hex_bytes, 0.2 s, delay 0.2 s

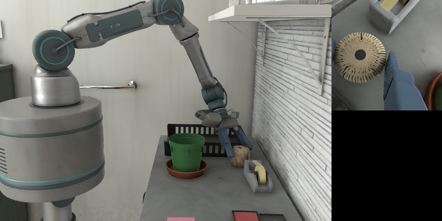R 246 465 1179, 24 82 -52, -90 -1 -43, 76. Camera 518, 0 24 97, 100 0 0

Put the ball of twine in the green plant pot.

8027FA80180F80A80B550
